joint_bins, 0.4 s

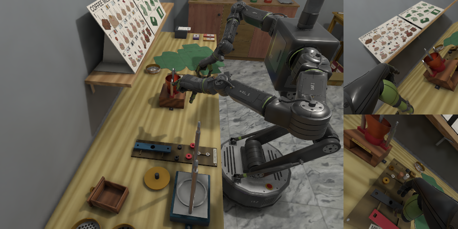R joints 96 56 -125 131 30 -65 99, 413 -207 61, 1 1 -100, 100 -5 1, 36, tips 14 21 124, 24 72 125, 7 72 126, -10 40 66, -22 39 60. L joints 96 74 -105 123 36 -25 56, 510 212 218, 43 -23 -87, -77 41 -49, 65, tips 15 8 124, 15 -101 125, 6 -43 74, -10 -40 66, -21 -39 59. Torso joints 358. Base. Camera 448 977 760, 11 -74 -66, -99 -14 0

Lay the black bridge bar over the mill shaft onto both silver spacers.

103 127 136 120 110 129 131 96 128 128 128 128 128 128 128 128 128 128 128 128 128 128 128 129 128 128 128 129 128 127 174 128 128 128 128 128 128 128 128 128 128 128 128 128 128 128 127 128 128 128
